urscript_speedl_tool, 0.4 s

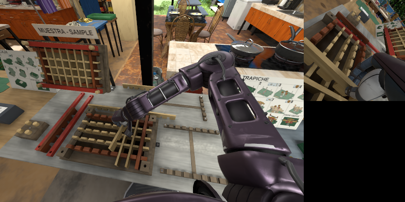R -141 465 241, 2 100 6, -95 0 31, 6, tips 13 30 104, 20 48 105, 5 48 105, -9 36 47, -18 35 43. Base. Camera 605, 0 76 64, 100 0 0

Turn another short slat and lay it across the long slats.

speedl(in_tool([0.111, 0.074, 0.031, -0.01, -0.01, -0.34]), a=5)
rq_move(255)
set_thumb([0.000, 0.000, 0.000])
set_index([0.000, 0.000, 0.000])
set_middle([0.000, 0.000, 0.000])
set_ring([0.000, 0.000, 0.000])
set_little([0.000, 0.000, 0.000])
set_base([0.000, 0.000, 0.000])
